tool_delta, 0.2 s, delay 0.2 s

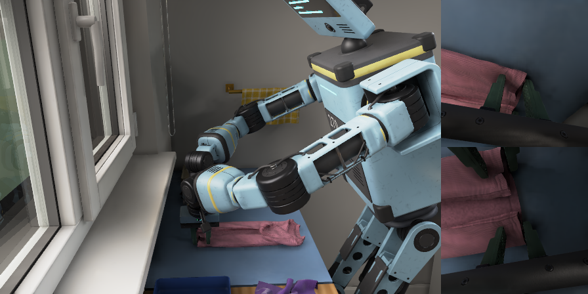R -79 639 1198, 1 98 -20, -100 0 -2, 29. L -75 639 1102, 0 96 29, -100 1 -2, 29. Base. Camera 1416, -1 30 95, 100 3 0

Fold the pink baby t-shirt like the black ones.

R498496504499500500493 L502496504499500500491
